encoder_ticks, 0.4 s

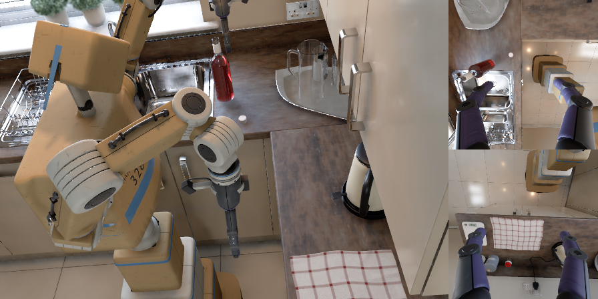R joints 157 21 -137 94 -77 58 53, 358 -280 451, 0 0 -100, 0 100 0, 126, tips 0 -74 146, 0 74 147. L joints 152 -7 118 91 72 60 -75, 345 431 451, 2 0 -100, 5 -100 0, 107, tips 0 62 146, 0 -62 147. Torso joints 672. Camera 441 -826 1221, -10 70 -71, 99 0 -14
3836,2290,494,3121,1173,2712,2655,126,0,-74,146,0,74,147,3774,1972,3396,3079,2862,2727,1189,107,0,62,146,0,-62,147,672

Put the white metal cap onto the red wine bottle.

3836,2290,494,3122,1173,2713,2655,126,0,-74,146,0,74,147,3642,1927,3319,3275,2732,2469,1097,82,0,52,147,0,-44,147,672
